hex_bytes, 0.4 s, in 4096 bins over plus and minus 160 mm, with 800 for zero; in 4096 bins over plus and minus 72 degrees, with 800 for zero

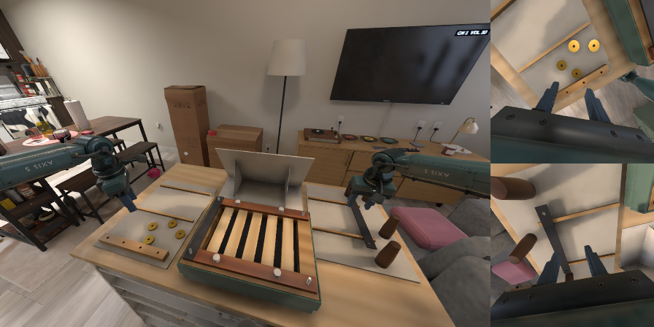R 414 437 434, 4 99 16, -97 0 25, 46. L -376 392 399, 8 100 5, 50 0 -87, 50. Base. Camera 583, 0 52 86, 100 0 0

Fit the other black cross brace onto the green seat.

78758EB287FD81580594A8008008008008008008B8800800800
